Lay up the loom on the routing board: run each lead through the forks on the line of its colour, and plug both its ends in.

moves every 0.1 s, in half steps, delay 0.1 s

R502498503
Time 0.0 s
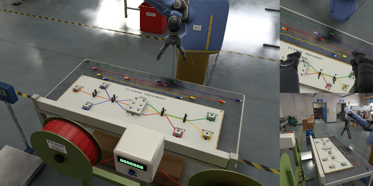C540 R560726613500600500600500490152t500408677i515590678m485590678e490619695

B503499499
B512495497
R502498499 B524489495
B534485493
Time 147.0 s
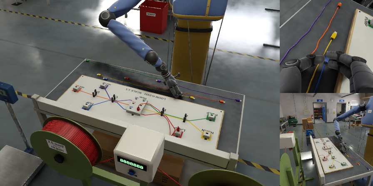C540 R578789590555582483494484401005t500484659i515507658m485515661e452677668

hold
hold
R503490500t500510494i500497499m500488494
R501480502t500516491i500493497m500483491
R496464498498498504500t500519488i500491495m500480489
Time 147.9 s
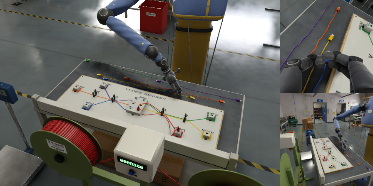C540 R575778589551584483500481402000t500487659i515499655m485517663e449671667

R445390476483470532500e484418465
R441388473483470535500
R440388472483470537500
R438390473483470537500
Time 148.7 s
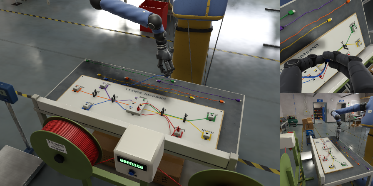C540 R549736578519595474548468418000t500487659i515499655m485517663e442638657

R398486458483470537500
R395514458483470537500
R398534458480470537500e480506547
R403554462480470537500e479514552
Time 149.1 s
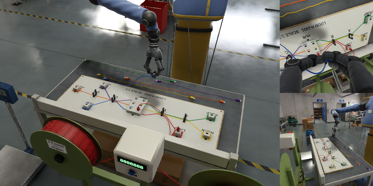C540 R525731568499592462575476439000t500487660i515499656m485517663e439634662

R405568465479472535500e480526561
R409576467480472534500e480530564
R413578469481472531500e485528561
R427572471483478527500
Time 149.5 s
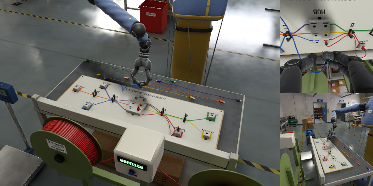C540 R504745559486584448591490459000t500487660i515499656m485517663e435638672

R444566477485484521500i500493496m500473483
R463558480489490513500
R478552484495494506500
R492544489497496502500
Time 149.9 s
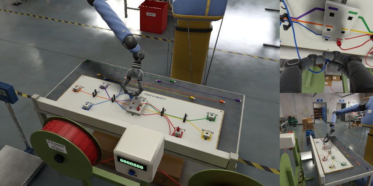C540 R491759552481577439596501471000t500487660i515499656m485517663e434644678

R497536490
R498526494
R499516496e504506492
hold
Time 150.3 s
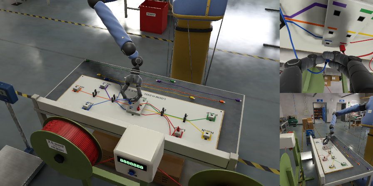C540 R489768550481576438596502473000t500487660i515498656m485517663e436648677

R503498500
hold
hold
hold
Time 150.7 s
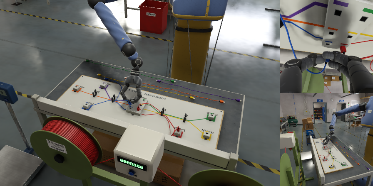C540 R489769549481576438596502473000t500487660i515498656m485517663e436648676

R502502503500500503500
R502508503501500504500
R505516504503498508500
R505520504504498509500
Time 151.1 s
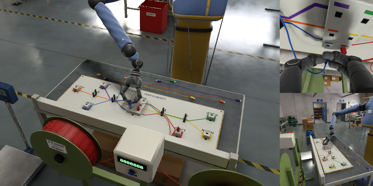C540 R489771549479576438596504473000t500487660i515498656m485517663e436648675

R505518504503498508500t500519488m500472482
R502510503
R502502503501500502500
R502498503501500502500
